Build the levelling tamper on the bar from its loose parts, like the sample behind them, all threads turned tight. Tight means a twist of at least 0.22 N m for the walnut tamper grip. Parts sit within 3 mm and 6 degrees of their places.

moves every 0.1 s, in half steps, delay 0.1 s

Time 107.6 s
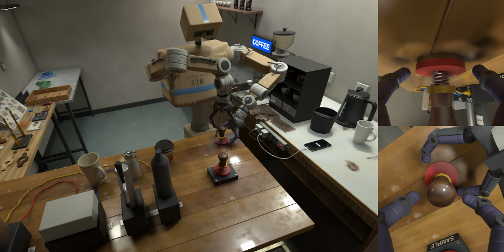C533 R534651483500600500597500475056t500463646i500536646e482562483 L540674486438567460554500416082t500550646i500451646e623608552

R466408522e464432528 L562442545
R458418526e458440526 L557440541
R459434524 L546448532
R470454520 L532462524
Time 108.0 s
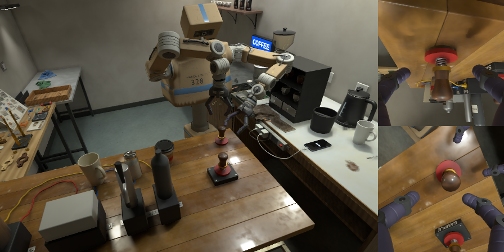C533 R528633488500600500597500475056t500463646i500536646e472549488 L553662495438567459554500416082t500550646i500451646e634600563

R483476509 L516480512
hold
R497498500
hold
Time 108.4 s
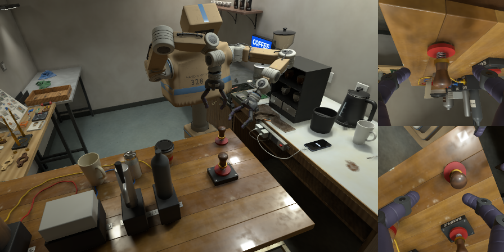C533 R525629489500600500597500475056t500463646i500536646e470548488 L556659497437567460554500416082t500550646i500451646e635598566

hold
hold
hold
hold
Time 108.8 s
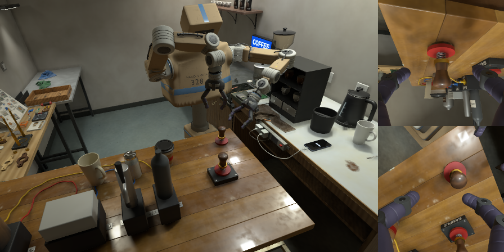C533 R525629489499600500597501475056t500463646i500536646e470548488 L556659497437567460554500416082t500550646i500451646e635598566

hold
hold
hold
hold
